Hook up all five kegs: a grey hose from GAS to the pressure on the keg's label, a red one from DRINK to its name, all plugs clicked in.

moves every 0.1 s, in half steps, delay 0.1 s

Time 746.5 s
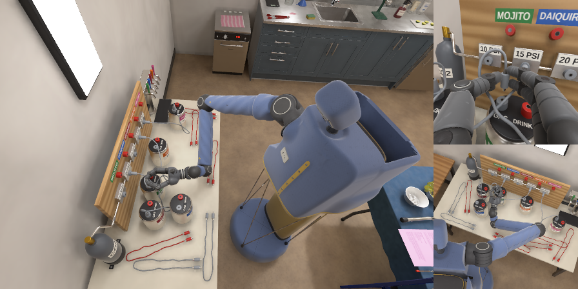C555 R421797388403499478478495597009t500482676i515511677m485516678e501759508

R507512499497500500500e515516504
R511526500e531534506
R510528502499500501500e531534506
R501518499e521522505
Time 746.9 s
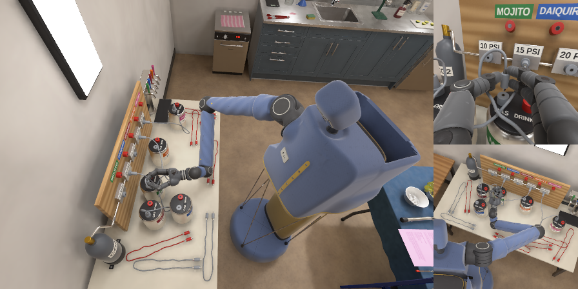C555 R422801389403499478478496597009t500482676i515511677m485516678e504762508

R499510496e515516504
R496506496e514512503
R496506496e514512506
R494504497e514512506
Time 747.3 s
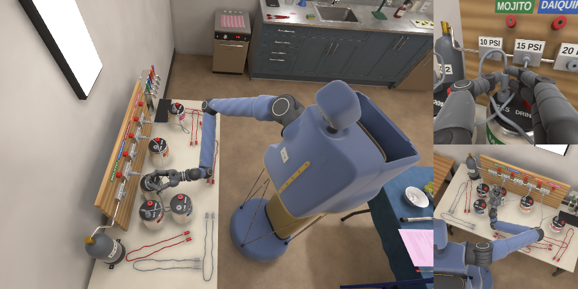C555 R420804388403498478478496597009t500482676i515511677m485516678e508767508

R500504497e515512504
R504504499e517512506
R504506499e517514506
R504508499e517514506
